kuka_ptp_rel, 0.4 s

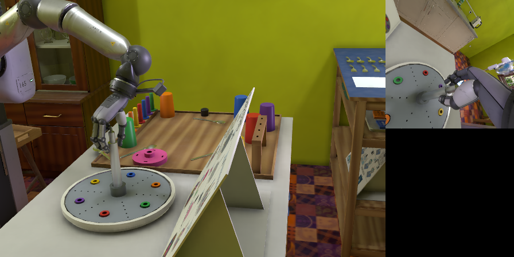R joints 126 -1 -13 65 -23 -79 123, 540 -304 951, 0 0 -100, -55 -84 0, 25, tips 10 20 104, 20 59 105, 5 57 104, -8 35 48. Torso joints 724. Base. Camera 944 -1129 1336, -23 90 -37, 97 23 -4

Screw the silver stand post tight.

PTP_REL {A1 6.11, A2 -0.03, A3 1.62, A4 11.15, A5 -7.91, A6 13.98, A7 -8.75}
GRIP(29.2)
SET_thumb({thumb_x 1.0, thumb_y 0.7, thumb_z 1.0})
SET_middle({middle_x 1.0, middle_y 0.7, middle_z 1.0})
SET_ring({ring_x 0.1, ring_y -0.4, ring_z 4.5})
